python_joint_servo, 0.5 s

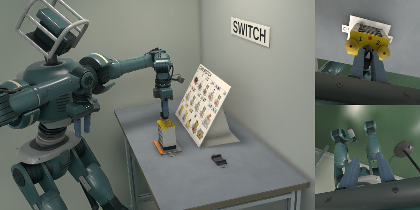R joints 111 41 -89 128 -59 92 -92, 276 -120 1023, -17 -1 -99, 0 -100 1, 33. L joints 92 70 -82 124 96 -98 -75, 361 281 963, 0 0 -100, 77 -64 0, 14. Torso joints 348. Base. Camera 1269 -998 1586, -56 75 -35, 82 57 -7
right.servo_j([1.937, 0.716, -1.555, 2.237, -1.024, 1.613, -1.607])
right.gripper.move(0.033)
left.servo_j([1.610, 1.219, -1.439, 2.172, 1.682, -1.702, -1.309])
left.gripper.move(0.014)
torso.move(0.348)
base.move(0.000, 0.000, 0.000)

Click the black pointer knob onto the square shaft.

left.servo_j([1.586, 1.218, -1.451, 2.172, 1.655, -1.679, -1.311])
left.gripper.move(0.000)
